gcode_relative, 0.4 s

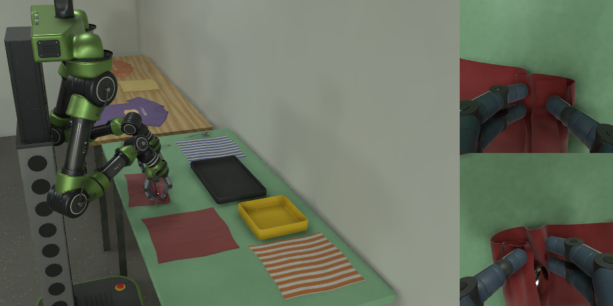R 300 -112 28, 1 0 -100, -99 13 -1, 19, tips 0 -19 146, 12 17 147, -12 17 146. L 320 111 27, 0 0 -100, 100 -8 0, 19, tips 0 19 145, 12 -17 146, -12 -17 147. Base. Camera -42 -1776 1014, 32 84 -43, 94 -35 3

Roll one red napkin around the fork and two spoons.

T1 G91 G1 X-4.3 Y-4.6 Z21.1 A-0.2 B0.7 C0.5 S25.5
T1 M100 (thumb) 0.0 -2.8 -0.4
T1 M100 (index) 0.0 2.1 -0.2
T1 M100 (middle) 0.0 1.0 0.0
T2 G91 G1 X-4.4 Y3.6 Z21.4 A0.5 B-0.2 C0.5 S24.6
T2 M100 (thumb) 0.0 1.6 0.2
T2 M100 (index) 0.0 -2.6 -0.1
T2 M100 (middle) 0.0 -1.0 0.0
